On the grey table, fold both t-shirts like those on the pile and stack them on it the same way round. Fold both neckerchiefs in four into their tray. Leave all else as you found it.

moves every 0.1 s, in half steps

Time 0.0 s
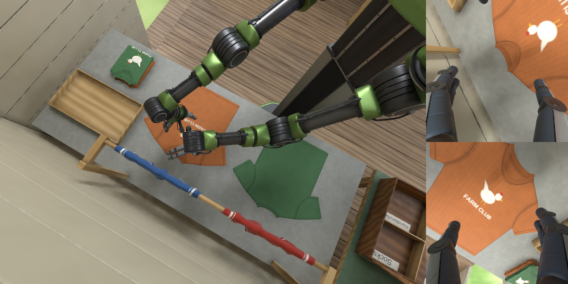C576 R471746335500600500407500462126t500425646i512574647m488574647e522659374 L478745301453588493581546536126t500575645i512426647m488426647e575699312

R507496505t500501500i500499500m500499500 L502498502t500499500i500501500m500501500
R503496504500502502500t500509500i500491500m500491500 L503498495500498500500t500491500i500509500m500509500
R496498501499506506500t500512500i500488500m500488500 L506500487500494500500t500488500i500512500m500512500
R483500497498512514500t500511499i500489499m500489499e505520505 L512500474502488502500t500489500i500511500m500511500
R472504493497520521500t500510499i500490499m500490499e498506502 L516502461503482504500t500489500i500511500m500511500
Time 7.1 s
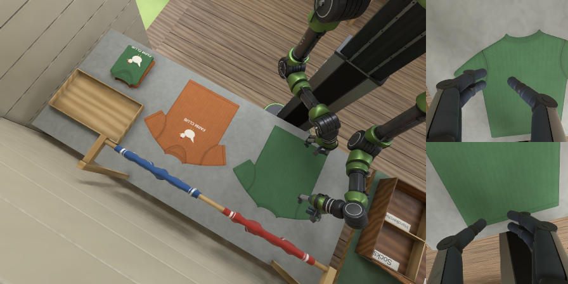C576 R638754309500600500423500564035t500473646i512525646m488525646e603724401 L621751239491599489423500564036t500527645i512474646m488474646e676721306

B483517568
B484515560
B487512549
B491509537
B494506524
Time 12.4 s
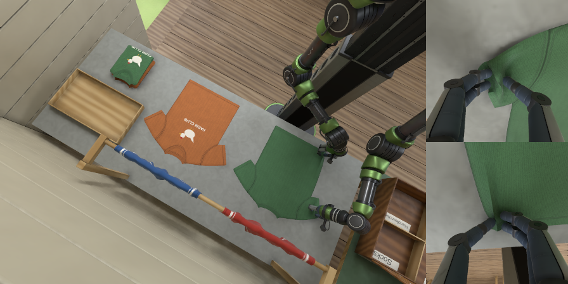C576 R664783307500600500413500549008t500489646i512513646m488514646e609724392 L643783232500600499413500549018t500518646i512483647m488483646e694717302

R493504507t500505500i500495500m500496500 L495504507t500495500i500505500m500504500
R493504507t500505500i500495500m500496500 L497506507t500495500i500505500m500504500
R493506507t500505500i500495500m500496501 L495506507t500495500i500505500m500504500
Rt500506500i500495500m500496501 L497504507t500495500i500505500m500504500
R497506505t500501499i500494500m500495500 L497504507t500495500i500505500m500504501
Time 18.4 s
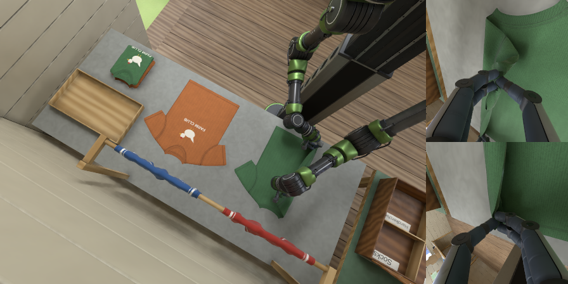C576 R648778316552580472430559540000t500493645i512505647m488506646e614718421 L599771256545586475425551542000t500507646i512495647m488494647e663708307

R489514508489500482500 L471536519492500489500
R489514508489500484500 L475538519492500489500
R491514506489500486500 L478536516494500491500
R495510505492500487500 L482530513495500493500
R497508505494500489500 L489524508
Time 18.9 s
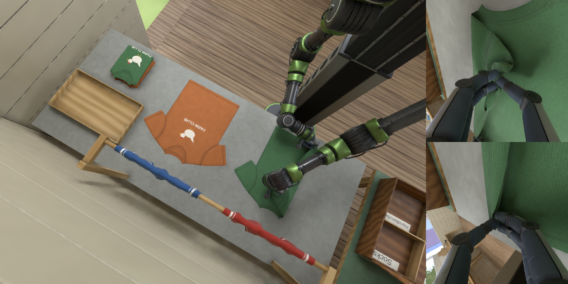C576 R646780317560573467436568535000t500493645i512505647m488506646e618718420 L595778259550582472428558539000t500506646i512495647m488494647e654702306

L493514505498502498500
hold
hold
L502500502500500500500
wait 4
R504500499 L502498500
L504498497
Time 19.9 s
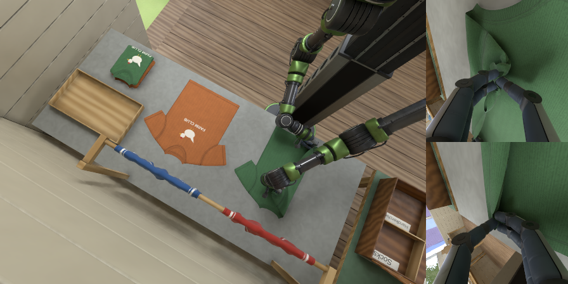C576 R646781318562571466438571535000t500493645i512505647m488506646e619718419 L594780260551581471429559539000t500506646i512495647m488494647e652700306

hold
hold
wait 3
L504500499
R504500499 L508500499
R506500499 L511500496
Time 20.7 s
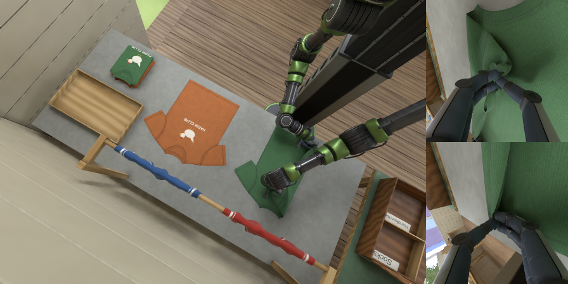C576 R646781317562571466438571535000t500493645i512505647m488506646e619718419 L594780259551581471429559539000t500506646i512495647m488494647e652700306

L517500493
R506500499 L519500493
R506502499 L521500490
R506502499 L517500493
L515500493
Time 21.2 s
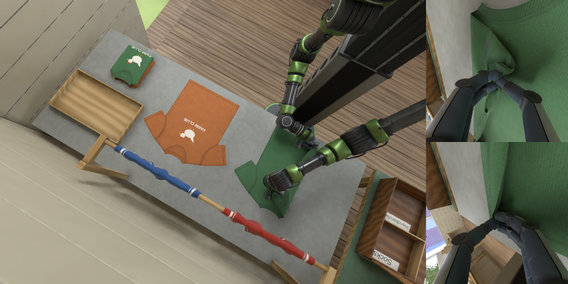C576 R647781317562571466438571535000t500493645i512505647m488506646e618718419 L597780258551581471429559539000t500506646i512495647m488494647e655702306

R504500499
hold
hold
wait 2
R502496502 L502496502t500474485i500521489m500519490
R500494502t500517490i500488493m500489494 L502494502t500483490i500513492m500512493
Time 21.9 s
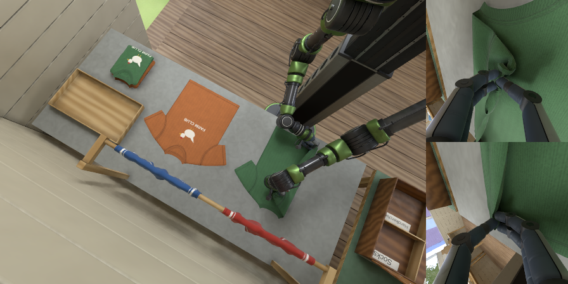C576 R647781317562571466438571535000t500493645i512505647m488506646e618718419 L598780257551581471429559539000t500506646i512495647m488494647e656703306

R500492502t500500497i500503498m500502498 L502492502t500501497i500497497m500497498
R500492502t500488500i500513500m500512500 L502492502t500513500i500486499m500487500
Rt500486501i500515501m500513501 Lt500516501i500485501m500486501
Rt500487501i500513501m500512501 Lt500514501i500487501m500488501
Rt500495501i500505501m500505501 Lt500506500i500494500m500495500
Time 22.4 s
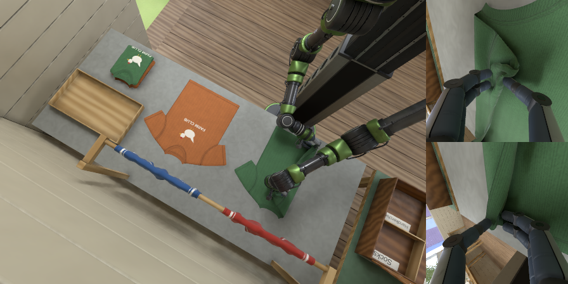C576 R647780317562571466438571534021t500481645i512518646m488518646e618718419 L598779257551581471429559539022t500520645i512481647m488481647e656703306

R502498502t500499500i500501500 Lt500501500i500499500
hold
Rt500504499i500496499m500497499
Rt500505499m500496499
Rt500504499
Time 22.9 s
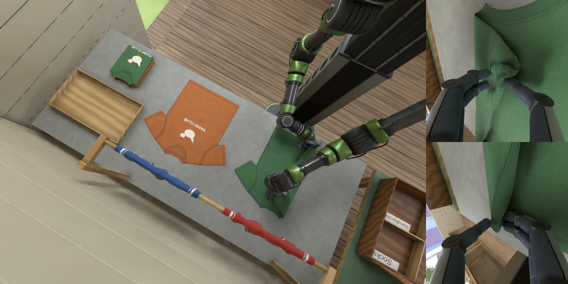C576 R647780317562571466438571535018t500482645i512517646m488517646e618718420 L598779257551581471429559539025t500521645i512480647m488480646e656703306

hold
hold
Rt500499500
Rt500499501m500501501
Ri500501501
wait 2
Ri500499500m500499500
hold
R500498500501500504500 L500498502502500502500
R498498502503500508500 L499500504503500506500
R496498503506500513500 L497500505506500509500
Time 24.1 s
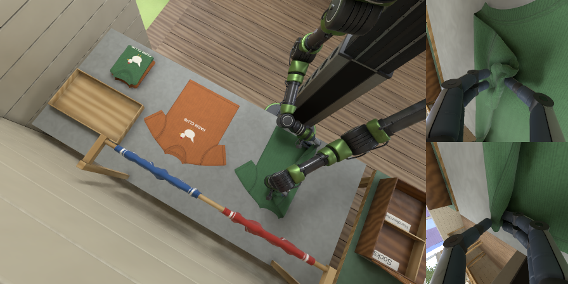C576 R647780317561572466438570535016t500483645i512516647m488516647e618718420 L598779257551582472429558540024t500521645i512480647m488480646e656703306

R495500505509500517500 L493500507509500515500
R493498507512500522500 L491502508509500519500
R491498508515502526500 L486502511512500520500
R489498508515502528500 L484502511512500522500
R485500509515502528500 L480500514512500522500
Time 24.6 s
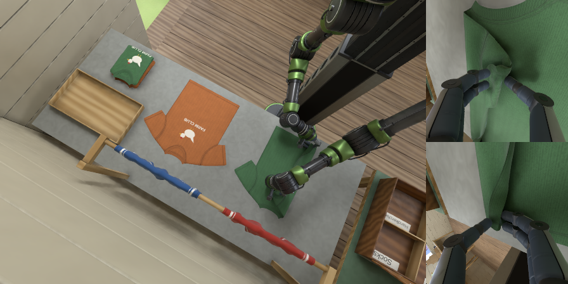C576 R645780318550582472429558540016t500483645i512516647m488516647e617717422 L595780259541588477423547543024t500521645i512480647m488480646e660705306

R484500511515500528500 L478500514512500522500
R482500511515500528500 L476500516512500522500
R480500514515500528500 L472498517512500522500
R478500514515500528500t500497500i500503500m500503500 L469500520512500522500
R476500516515500528500 L467500522512500520500
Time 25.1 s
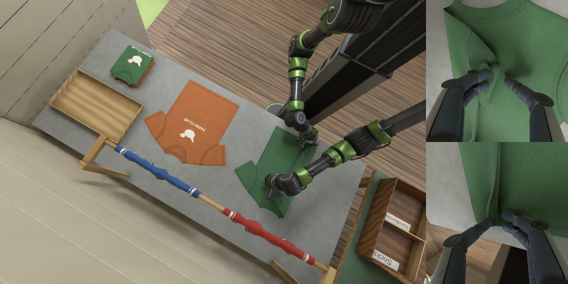C576 R641780321534592480420540545017t500482645i512516647m488517647e614717423 L590780262528595484417532546024t500521645i512480647m488480646e662707307

R472500517515500528500 L465500522512500520500
R470498517515500528500 L461498523512500522500
R469498520517500528500 L460498525512500522500
R469496520517500530500 L458496525514500522500
R467496522517500530500 L458494527514500522500
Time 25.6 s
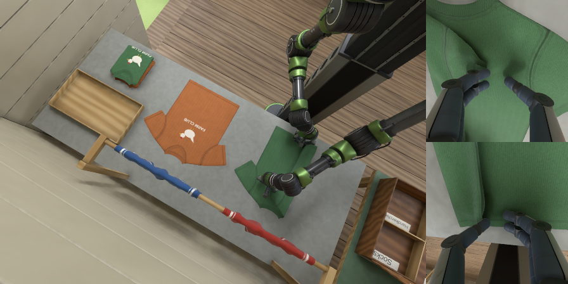C576 R634781324517598490414520548022t500480645i512519647m488519647e613717423 L582780266514599492414516548024t500521645i512480647m488480646e662707306

R465494522515500530500 L458490525514500524500
R463492522515500528500 L460488525512500524500
R465486522512500520500 L463484522509500519500
R467480520 L469478520
R467468520 L473468519
